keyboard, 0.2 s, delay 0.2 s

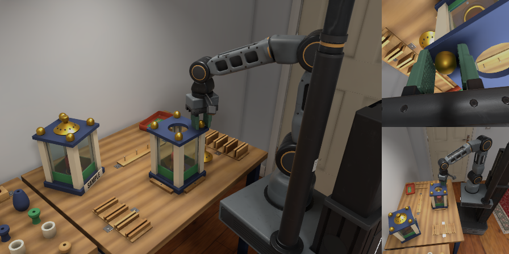R 46 516 978, -1 100 0, -91 -1 -42, 33. Base. Camera 1516, 1 48 88, 100 -2 0

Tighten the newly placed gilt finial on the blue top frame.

> r1 q26
